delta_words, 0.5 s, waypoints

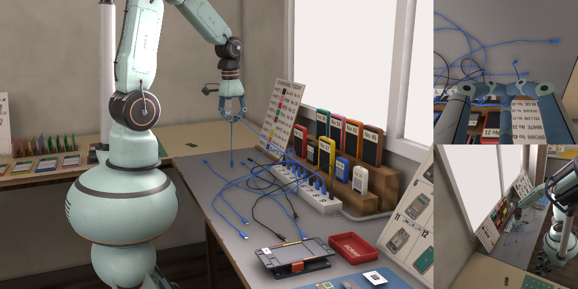R 39 320 1348, 0 100 -1, 23 1 97, 0, tips 0 -6 134, 6 3 135, -5 3 136. Base. Camera 515, -1 29 96, 100 4 0

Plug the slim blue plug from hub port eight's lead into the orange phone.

R right 2 down 10 near 10t500509494i489494491m512492490
